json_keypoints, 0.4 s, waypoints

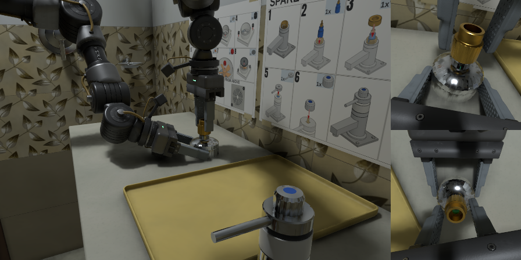R 613 -109 78, 0 0 -100, 23 97 0, 41. L 604 -104 14, 83 -43 -37, -46 -89 0, 71. Camera 210 -609 264, 57 76 -30, 80 -60 -1
{"right": {"points": [613.1, -108.5, 198.1, 606.2, -138.4, 78.1, 620.4, -79.2, 78.0]}, "left": {"points": [504.9, -52.4, 57.7, 582.9, -144.3, 13.7, 624.9, -63.6, 13.7]}}

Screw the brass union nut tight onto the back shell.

{"right": {"points": [613.3, -108.8, 197.5, 619.2, -138.9, 77.6, 607.9, -79.0, 77.5]}, "left": {"points": [504.9, -52.5, 57.4, 585.0, -140.4, 13.5, 622.8, -67.7, 13.5]}}
